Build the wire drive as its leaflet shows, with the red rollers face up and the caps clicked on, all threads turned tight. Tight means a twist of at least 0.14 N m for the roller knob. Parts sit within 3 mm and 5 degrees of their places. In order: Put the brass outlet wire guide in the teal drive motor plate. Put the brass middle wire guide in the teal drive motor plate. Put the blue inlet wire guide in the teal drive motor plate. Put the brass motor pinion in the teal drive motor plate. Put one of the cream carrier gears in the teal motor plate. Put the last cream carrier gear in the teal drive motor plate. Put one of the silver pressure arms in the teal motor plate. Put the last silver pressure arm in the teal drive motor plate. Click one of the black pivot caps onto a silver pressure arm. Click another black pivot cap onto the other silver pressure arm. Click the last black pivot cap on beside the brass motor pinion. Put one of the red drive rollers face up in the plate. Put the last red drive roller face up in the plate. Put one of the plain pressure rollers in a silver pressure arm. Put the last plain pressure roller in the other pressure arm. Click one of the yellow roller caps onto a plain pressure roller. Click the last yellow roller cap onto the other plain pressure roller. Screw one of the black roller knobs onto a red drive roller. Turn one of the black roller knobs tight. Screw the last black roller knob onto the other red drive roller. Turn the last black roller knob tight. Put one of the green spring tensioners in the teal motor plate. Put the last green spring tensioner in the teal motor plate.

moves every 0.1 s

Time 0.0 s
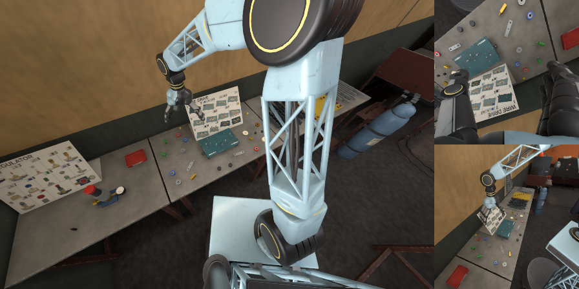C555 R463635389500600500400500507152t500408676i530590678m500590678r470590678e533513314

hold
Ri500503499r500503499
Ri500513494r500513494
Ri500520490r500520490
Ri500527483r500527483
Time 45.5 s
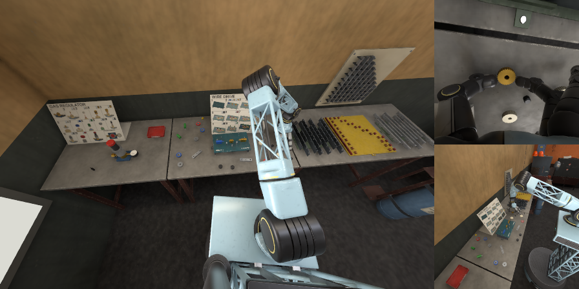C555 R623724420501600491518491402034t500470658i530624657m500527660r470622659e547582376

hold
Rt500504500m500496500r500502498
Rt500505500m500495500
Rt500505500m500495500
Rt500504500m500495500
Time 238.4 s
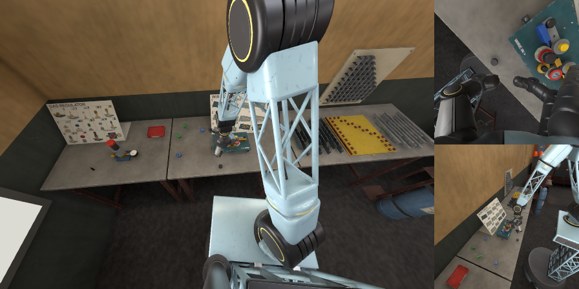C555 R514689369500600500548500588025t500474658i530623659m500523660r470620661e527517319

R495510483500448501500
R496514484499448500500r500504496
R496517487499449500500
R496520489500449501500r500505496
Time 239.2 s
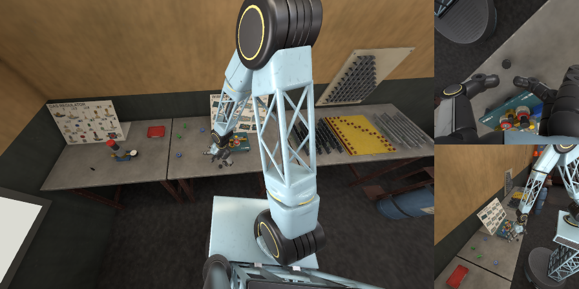C555 R511705360500600500417500556025t500474658i530622659m500523660r470624658e532525333

R500522498500474501500
R500517499500485500500
R500512499501493500500
R500507500
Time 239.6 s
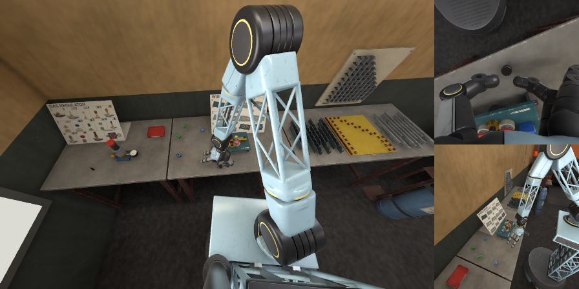C555 R511712359500600499406500533025t500474658i530622659m500523660r470623658e529531339

R501503500
hold
hold
hold
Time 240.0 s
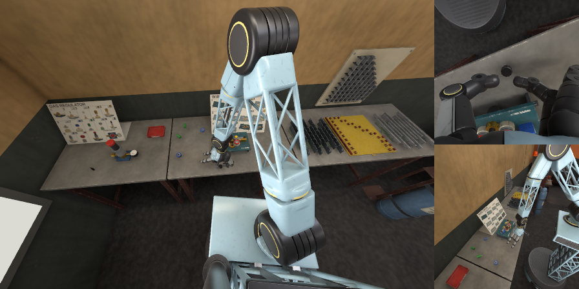C555 R511713359500600500405500533025t500474658i530622659m500523660r470623658e528531339

hold
R499507500
R499513500499501500500
R499515500
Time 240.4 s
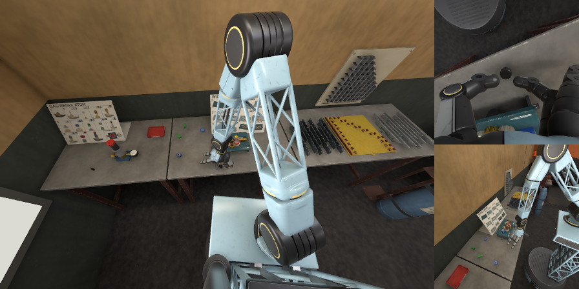C555 R511717359500600499406500533025t500474658i530622659m500523660r470623658e527534341

R500513500
R500510499
R500507500
R500504500
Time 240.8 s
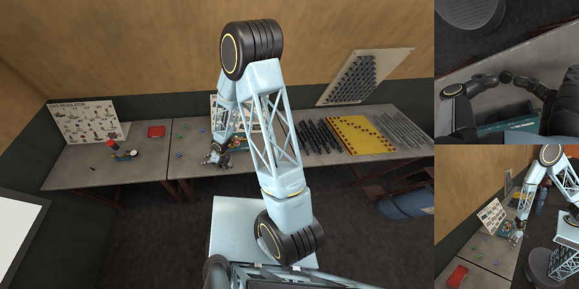C555 R511721359500600499406500533025t500474658i530622659m500523660r470623658e524537344

hold
hold
Rt500502500i500502498m500498500
Rt500505500m500495500
